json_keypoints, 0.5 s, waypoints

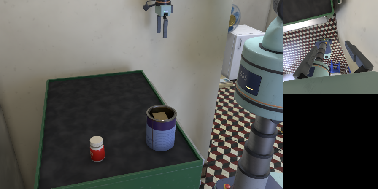R 455 -286 202, 0 0 -100, 0 -100 0, 77. Camera 859 862 535, -23 -85 -48, -97 26 0
{"arm": {"points": [455.4, -285.8, 322.2, 455.4, -237.0, 202.3, 455.4, -334.4, 202.2]}}

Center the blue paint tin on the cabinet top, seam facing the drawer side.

{"arm": {"points": [509.0, -108.6, 304.3, 509.1, -90.6, 184.3, 509.1, -126.6, 184.3]}}
